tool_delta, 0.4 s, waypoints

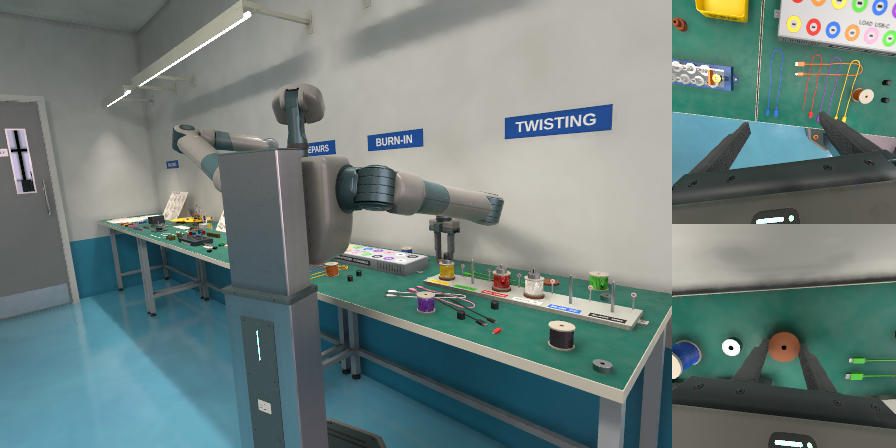R 430 431 1579, 0 100 0, 51 0 -86, 55. L -287 173 1712, 0 100 0, 85 0 -53, 128. Base. Camera 456, -1 16 99, 100 6 0

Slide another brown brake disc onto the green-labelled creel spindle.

R486525409500500501490 L500500500500500500500 B500500500
